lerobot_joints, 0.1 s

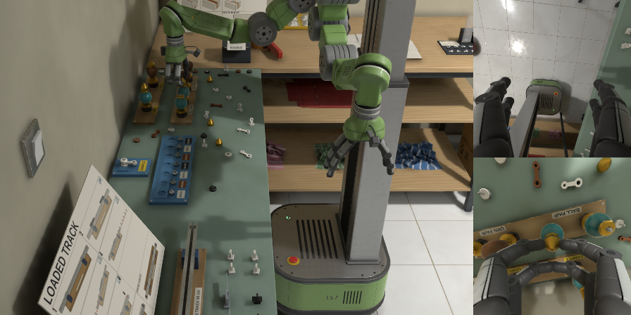R joints -7 21 15 73 126 141 55, 565 -132 96, 0 1 -100, 21 98 1, 18, tips 20 -16 131, 18 17 131, -18 5 129, -18 -5 129. L joints 94 -31 92 55 111 158 -159, 54 566 209, 0 0 -100, 100 7 0, 126, tips 18 74 147, 18 -74 147, -18 -74 147, -18 74 147. Torso joints 747. Base. Camera 348 1728 1016, 0 -83 -56, -100 0 -1
{"right_j1.pos": -7.4, "right_j2.pos": 20.9, "right_j3.pos": 15.2, "right_j4.pos": 73.2, "right_j5.pos": 126.1, "right_j6.pos": 140.6, "right_j7.pos": 55.5, "right_grip.pos": 14, "right_thumb_x.pos": 19.5, "right_thumb_y.pos": -16.1, "right_thumb_z.pos": 130.8, "right_index_x.pos": 18.4, "right_index_y.pos": 17.4, "right_index_z.pos": 130.7, "right_middle_x.pos": -18.4, "right_middle_y.pos": 5.3, "right_middle_z.pos": 129.2, "right_ring_x.pos": -18.4, "right_ring_y.pos": -4.8, "right_ring_z.pos": 128.9, "left_j1.pos": 94.4, "left_j2.pos": -30.7, "left_j3.pos": 91.6, "left_j4.pos": 55.5, "left_j5.pos": 111.5, "left_j6.pos": 158.0, "left_j7.pos": -159.2, "left_grip.pos": 100, "left_thumb_x.pos": 18.4, "left_thumb_y.pos": 74.0, "left_thumb_z.pos": 146.6, "left_index_x.pos": 18.4, "left_index_y.pos": -74.1, "left_index_z.pos": 146.5, "left_middle_x.pos": -18.4, "left_middle_y.pos": -74.1, "left_middle_z.pos": 146.5, "left_ring_x.pos": -18.4, "left_ring_y.pos": 74.1, "left_ring_z.pos": 146.5, "t1.pos": 746.5, "forward.pos": 0.0, "left.pos": 0.0, "turn_left.pos": 0.0}

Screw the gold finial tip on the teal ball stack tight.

{"right_j1.pos": -6.8, "right_j2.pos": 21.1, "right_j3.pos": 13.3, "right_j4.pos": 75.4, "right_j5.pos": 125.3, "right_j6.pos": 141.6, "right_j7.pos": 75.5, "right_grip.pos": 2, "right_thumb_x.pos": 18.5, "right_thumb_y.pos": 3.2, "right_thumb_z.pos": 117.7, "right_index_x.pos": 18.4, "right_index_y.pos": -12.4, "right_index_z.pos": 110.2, "right_middle_x.pos": -18.4, "right_middle_y.pos": -19.7, "right_middle_z.pos": 108.6, "right_ring_x.pos": -18.4, "right_ring_y.pos": 20.2, "right_ring_z.pos": 108.7, "left_j1.pos": 94.4, "left_j2.pos": -30.6, "left_j3.pos": 91.6, "left_j4.pos": 55.5, "left_j5.pos": 111.5, "left_j6.pos": 158.0, "left_j7.pos": -159.3, "left_grip.pos": 100, "left_thumb_x.pos": 18.4, "left_thumb_y.pos": 74.0, "left_thumb_z.pos": 146.6, "left_index_x.pos": 18.4, "left_index_y.pos": -74.1, "left_index_z.pos": 146.5, "left_middle_x.pos": -18.4, "left_middle_y.pos": -74.1, "left_middle_z.pos": 146.5, "left_ring_x.pos": -18.4, "left_ring_y.pos": 74.1, "left_ring_z.pos": 146.5, "t1.pos": 746.5, "forward.pos": 0.0, "left.pos": 0.1, "turn_left.pos": 0.0}
